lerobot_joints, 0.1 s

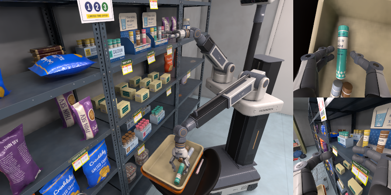R joints -19 130 67 -10 -40 98, 644 1 1527, 98 21 0, 21 -98 0, 46, tips 0 -32 130, 12 31 130, -12 31 130. L joints 18 74 233 -19 -62 134, 675 443 801, 11 34 -93, 81 -57 -11, 39, tips 0 29 146, 12 -27 147, -12 -28 146. Torso joints 704. Camera 971 1102 1657, -16 -88 -45, -98 20 -4
{"right_j1.pos": -18.7, "right_j2.pos": 130.0, "right_j3.pos": 66.9, "right_j4.pos": -10.5, "right_j5.pos": -40.3, "right_j6.pos": 97.9, "right_grip.pos": 36, "right_thumb_x.pos": 0.0, "right_thumb_y.pos": -32.3, "right_thumb_z.pos": 129.6, "right_index_x.pos": 11.5, "right_index_y.pos": 30.8, "right_index_z.pos": 130.5, "right_middle_x.pos": -11.5, "right_middle_y.pos": 30.8, "right_middle_z.pos": 130.5, "left_j1.pos": 17.6, "left_j2.pos": 73.6, "left_j3.pos": 233.2, "left_j4.pos": -19.3, "left_j5.pos": -62.3, "left_j6.pos": 133.7, "left_grip.pos": 31, "left_thumb_x.pos": 0.0, "left_thumb_y.pos": 28.7, "left_thumb_z.pos": 145.8, "left_index_x.pos": 11.5, "left_index_y.pos": -27.1, "left_index_z.pos": 146.5, "left_middle_x.pos": -11.5, "left_middle_y.pos": -27.8, "left_middle_z.pos": 146.4, "t1.pos": 704.5}

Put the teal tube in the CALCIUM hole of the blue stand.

{"right_j1.pos": -18.7, "right_j2.pos": 130.0, "right_j3.pos": 66.8, "right_j4.pos": -10.5, "right_j5.pos": -40.3, "right_j6.pos": 98.0, "right_grip.pos": 37, "right_thumb_x.pos": 0.0, "right_thumb_y.pos": -33.0, "right_thumb_z.pos": 130.3, "right_index_x.pos": 11.5, "right_index_y.pos": 31.8, "right_index_z.pos": 130.8, "right_middle_x.pos": -11.5, "right_middle_y.pos": 31.8, "right_middle_z.pos": 130.8, "left_j1.pos": 17.6, "left_j2.pos": 72.8, "left_j3.pos": 236.9, "left_j4.pos": -19.5, "left_j5.pos": -61.7, "left_j6.pos": 134.5, "left_grip.pos": 31, "left_thumb_x.pos": 0.0, "left_thumb_y.pos": 28.7, "left_thumb_z.pos": 145.8, "left_index_x.pos": 11.5, "left_index_y.pos": -27.9, "left_index_z.pos": 146.4, "left_middle_x.pos": -11.5, "left_middle_y.pos": -27.8, "left_middle_z.pos": 145.5, "t1.pos": 704.5}
